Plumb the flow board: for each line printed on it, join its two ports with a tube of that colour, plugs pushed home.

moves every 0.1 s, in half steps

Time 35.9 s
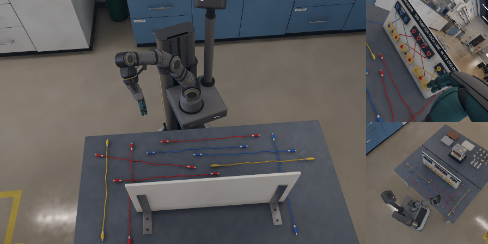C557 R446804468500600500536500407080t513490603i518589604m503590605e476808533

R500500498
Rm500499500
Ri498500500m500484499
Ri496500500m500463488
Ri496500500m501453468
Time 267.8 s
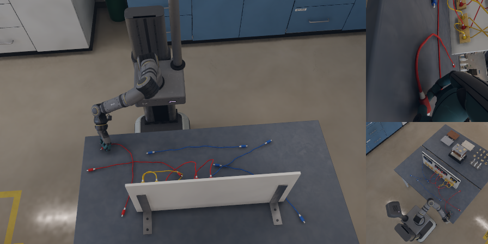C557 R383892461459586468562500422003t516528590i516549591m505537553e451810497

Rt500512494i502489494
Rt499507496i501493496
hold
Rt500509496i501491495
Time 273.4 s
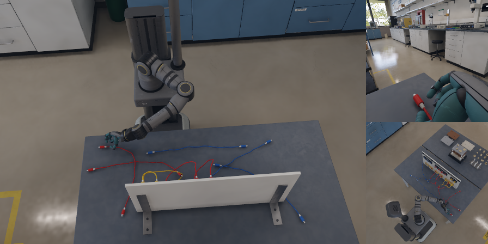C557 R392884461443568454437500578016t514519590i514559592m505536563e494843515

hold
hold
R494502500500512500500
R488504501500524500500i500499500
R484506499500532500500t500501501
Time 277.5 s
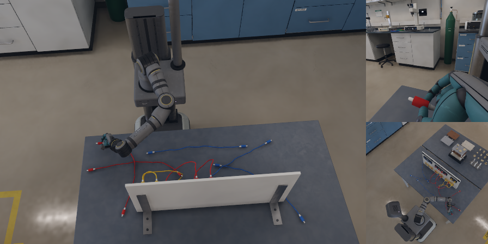C557 R383882463427569496495500600002t514527590i515547591m505536554e470844498

Rm500501499
R500496498
R504476494492500500500
R509452488484500499500
R517426481468494495500
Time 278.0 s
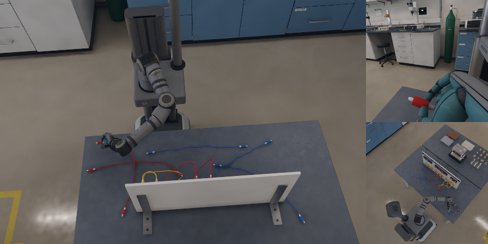C557 R383879462427568494495503600003t514527590i515547591m505537553e471842498

R521412479454486494500
R523404477444476496500
R523402477440468499500
R525398473438464503500e572438555
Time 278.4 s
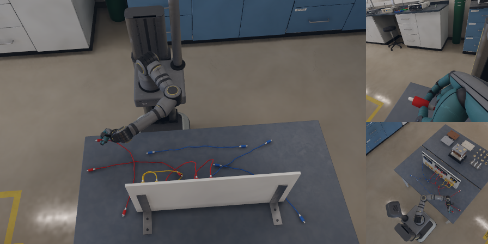C557 R387865457431565468485530594003t514527590i515547591m505537553e480831502

R525398471438460507500
R527394467440460511500
R528390463441460515500
R530386457445460520500
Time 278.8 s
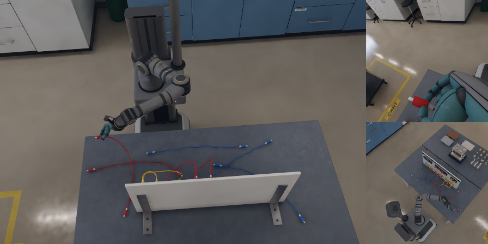C557 R391847451440546435464558574003t514527590i515547591m505537553e490822512

R532382451449460524500
R534380445457460528500
R533378439463462532500e517476533
R533378437473464535500e509480522
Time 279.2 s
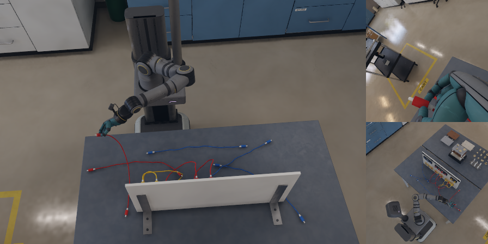C557 R397828442452519414442567547003t514527590i515547591m505537553e495816520

R531376435482466537500e498478510
R529374435494466538500e488468503
R525372435502466538500e480460497
R519368437512466540500
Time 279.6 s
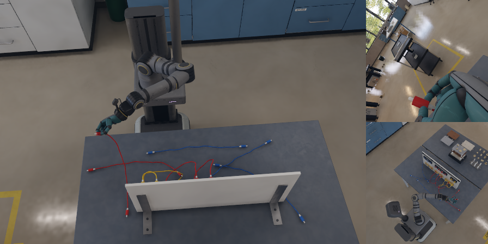C557 R403808431467505406423555531003t514527590i515547591m505537553e494812521

R517366439522466539500
R514364445532466539500
R514364453540464538500
R515372467546464538500
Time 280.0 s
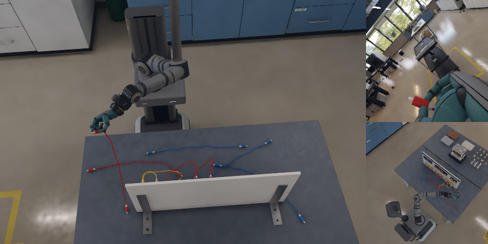C557 R406787422483515403408534521003t514527590i515547591m505537553e486802518

R515382485550462536500
R518396505553462532500
R521410523555462528500
R524424539557464526500
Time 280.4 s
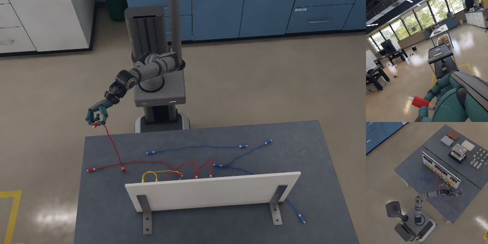C557 R410771421497540409401512508003t514527590i515547591m505537553e475790520

R528436553559464522500
R531446565561464519500
R533454575561464515500
R536462585557464514500
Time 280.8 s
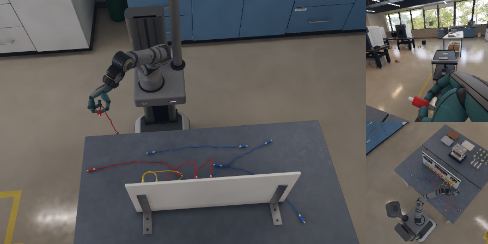C557 R415762431507568427400501490003t514527590i515547591m505537553e466782523

R536466591548466510500
R536474589534474507500e494476538
R531480577518482503500e516484541
R520490553e521490533
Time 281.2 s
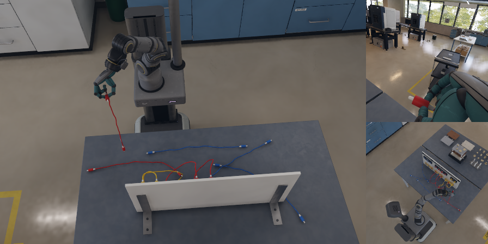C557 R421758445514582445403499475003t514527590i515547591m505537553e463778529

Re515494519
hold
R498500502502500498500
hold
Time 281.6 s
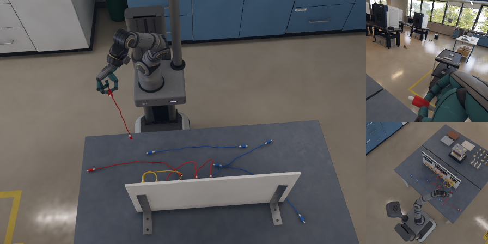C557 R422758449515583446404500473003t514527590i515547591m505537553e465778531

hold
hold
hold
B500502500
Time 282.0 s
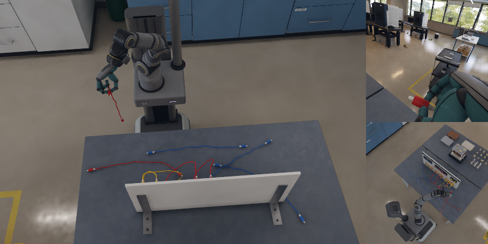C557 R422758449515583446404500473003t514527590i515547591m505537553e464777531

B501507500
B501515500
B502523500
B502530500
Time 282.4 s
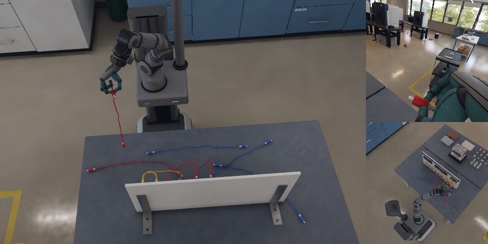C557 R428758449515583446404501473003t514527590i515547591m505537553e470777531

B503537500
B504543500
B504549500
B504554500
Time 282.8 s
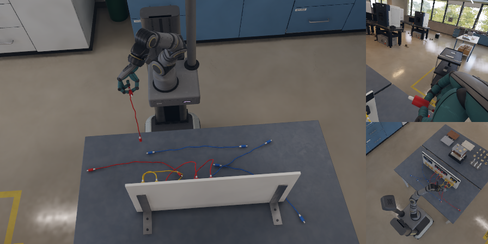C557 R446758448515583446404501473003t514527590i516547591m505537553e488777531

B505559500
B505564500
B505568500
B506570500
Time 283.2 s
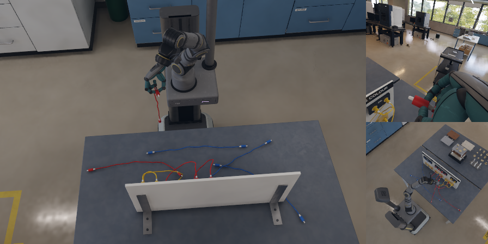C557 R472758448515583446404501473003t514527590i516547591m505537553e514777530

B506572501
B506573501
B506574500
B506573500
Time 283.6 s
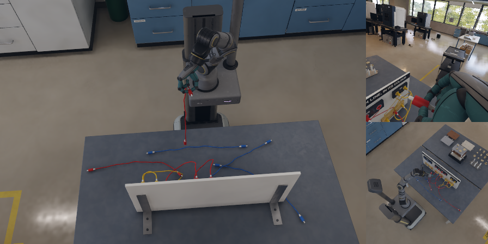C557 R504758448515583446404500473003t514527590i516547591m505537553e545777530

B506572500
B506570500
B506568500
B505564500
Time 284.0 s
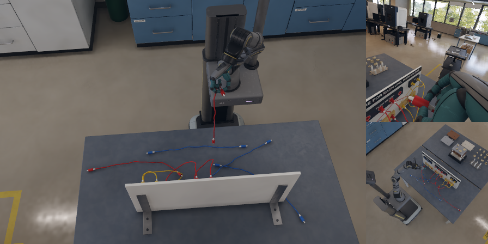C557 R534758447515583446404500473003t514527590i516547591m505537553e576777529

B505560500
B505555500
B504550500
B503544500
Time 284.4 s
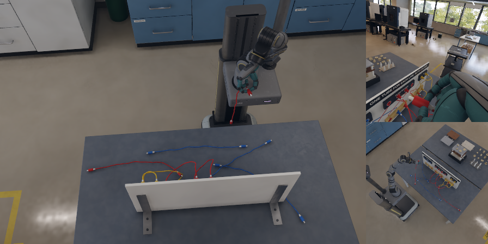C557 R558758446515583446404500473003t514527590i516547591m505537553e600777529

B503538500
B503531500
B502524500
B501516500
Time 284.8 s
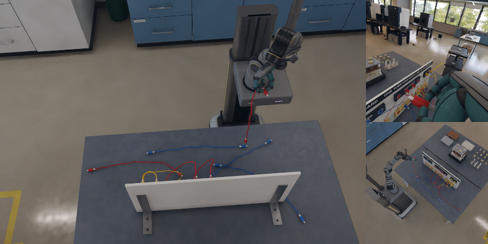C557 R572758446515583446404500473003t514527590i516547591m505537553e613777528

B501509500
hold
hold
hold
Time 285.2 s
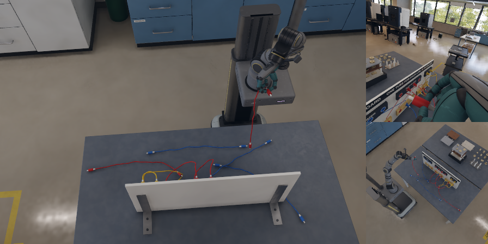C557 R574758446515583446404500473003t514527590i516547591m505537553e616777528

hold
hold
hold
R526500497
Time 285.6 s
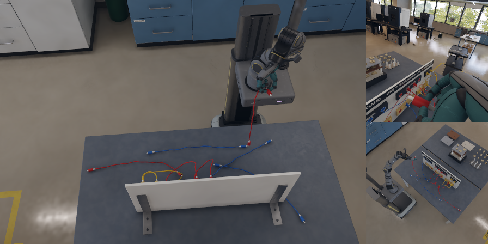C557 R574758446515583446404500473003t514527590i516547591m505537553e616777528

R558502494498502498500
R596506490494504496500
R621510485490506492500
R635514482488506491500
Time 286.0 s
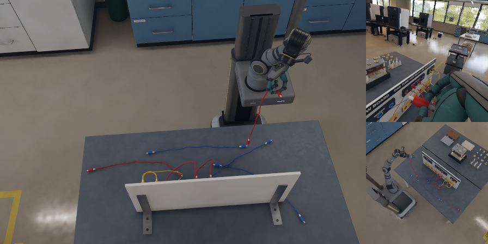C557 R586758445516581444403501475003t514527590i516547591m505537553e622779530

R643518478488504491500
R645522474488504491500
R645526472488506491500
R643532470490506490500e544540490
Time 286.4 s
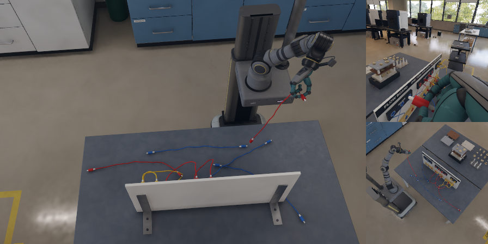C557 R609761441518576438403505478003t514527590i516547591m505537553e630784531

R639538470490506490500
R625544473490506490500
R605548476492506490500
R567550481492504492500
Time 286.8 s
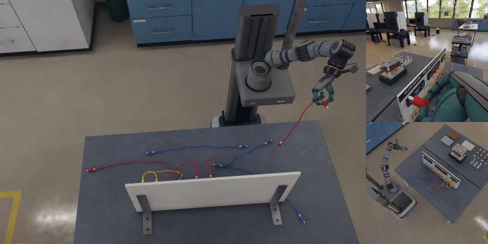C557 R630768436519572433402508481003t514527590i516547591m505537553e637790529

R527554483494504494500
R483566481496504494500
R447580478498506494500
R423594475498506496500e541536524
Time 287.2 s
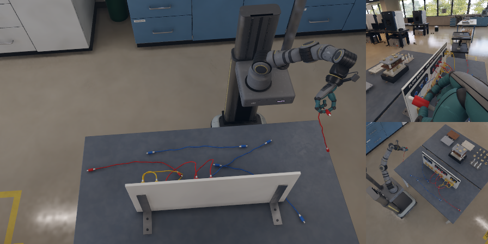C557 R632778433520569430402511483003t514527590i516547591m505537553e643794533

R407604474498506498500e537538516
R401608472500506500500
R397610472500506500500
R397612472502506500500
